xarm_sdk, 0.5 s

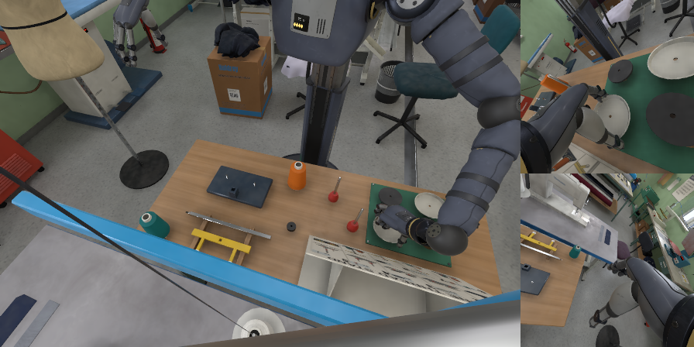R 431 -332 444, 0 0 -100, 100 0 0, 96, tips 15 -12 123, 21 106 124, 4 106 125, -13 107 122, -28 104 102. L 353 429 35, -1 -2 -100, 65 76 -3, 88, tips 15 6 125, 24 -99 125, 6 -96 125, -10 -40 64, -21 -39 58. Base. Camera 804 303 758, -47 -37 -80, -55 83 -6
right.set_servo_cartesian([431.4, -332.0, 443.7, -180.0, 0.0, 90.0])
right.set_gripper_position(850)
right.move_thumb(14.9, -12.0, 123.1)
right.move_index(21.1, 105.6, 124.2)
right.move_middle(3.9, 106.3, 125.3)
right.move_ring(-12.5, 106.7, 121.6)
right.move_little(-28.1, 104.4, 102.2)
left.set_servo_cartesian([352.6, 428.9, 34.5, -178.5, 0.3, 139.6])
left.set_gripper_position(783)
left.move_thumb(15.2, 6.1, 124.6)
left.move_index(23.8, -98.7, 125.0)
left.move_middle(5.6, -95.9, 125.1)
left.move_ring(-10.1, -40.0, 64.0)
left.move_little(-21.0, -39.0, 57.6)
base.move(0.0, 0.0, 0.0)

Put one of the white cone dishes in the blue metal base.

left.set_servo_cartesian([354.2, 421.5, 109.9, -178.4, 0.3, 140.0])
left.set_gripper_position(650)
left.move_thumb(15.3, -12.6, 126.8)
left.move_index(23.3, -88.2, 127.0)
left.move_middle(6.6, -87.0, 125.2)
left.move_ring(-10.0, -39.9, 59.3)
left.move_little(-20.3, -39.5, 54.1)
base.move(0.2, 0.0, 0.0)
